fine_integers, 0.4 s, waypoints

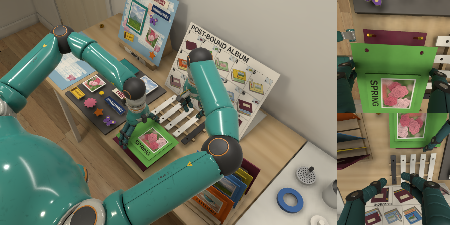R 573 -131 173, 1 1 -100, 7 100 1, 30, tips 0 -24 145, 12 23 147, -12 23 146. L 435 4 55, -1 -3 -100, 100 -9 -1, 126, tips 0 83 141, 12 -84 140, -12 -84 140. Base. Camera 47 -483 963, 46 41 -79, 67 -74 1
57299,-13058,17315,1024,31285,125,3007,0,-2393,14505,1152,2313,14650,-1151,2334,14626,43476,448,5545,23119,21028,-418,12610,0,8302,14054,1151,-8381,14027,-1152,-8355,14021,0,0,0

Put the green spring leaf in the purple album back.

57296,-13054,17316,1015,31287,144,2995,0,-2402,14503,1151,2257,14646,-1152,2341,14620,43562,1924,5449,23113,21027,-425,12610,0,5617,14914,1151,-6440,14790,-1152,-6278,14808,2,4,0
